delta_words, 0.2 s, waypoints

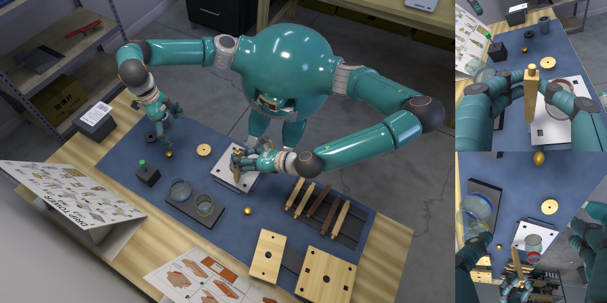R -192 711 533, 25 97 -4, 15 0 99, 100, tips 0 -59 145, 12 58 147, -12 58 147. L 15 757 456, -77 48 42, 58 27 77, 11, tips 0 15 145, 12 -14 146, -12 -14 146. Base. Camera 943, -2 85 53, 100 3 0

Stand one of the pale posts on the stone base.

R right 0 tipaway 0 open 1t500500500i500500500m500501500 L left 47 up 3 away 16 tipaway 12 ccw 2 close 11t500471483i500522489m500523489 B500500500
